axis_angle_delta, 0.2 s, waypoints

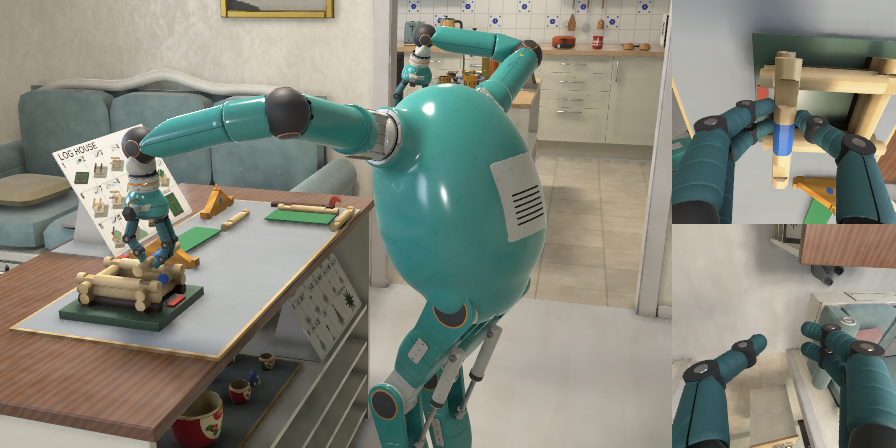R 402 -394 286, 28 -11 -95, 83 52 19, 34, tips 0 -26 145, 12 25 147, -12 25 147. L 245 684 132, 0 -1 -100, 91 42 0, 17, tips 0 18 145, 12 -16 146, -12 -16 146. Base. Camera -1025 1526 669, 64 -71 -30, -74 -67 -1

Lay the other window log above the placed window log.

right gripper: 3.4; thumb: 0.0 -0.1 0.0; index: 0.0 0.0 0.0; middle: 0.0 0.0 0.0
left position: 0.0 -0.1 -0.3; rotation: 0.85 -0.34 0.41 0.6; gripper: 0.2; thumb: 0.0 -1.0 -0.4; index: 0.0 0.8 -0.3; middle: 0.0 0.8 -0.3
base: 0.0 0.0 0.0
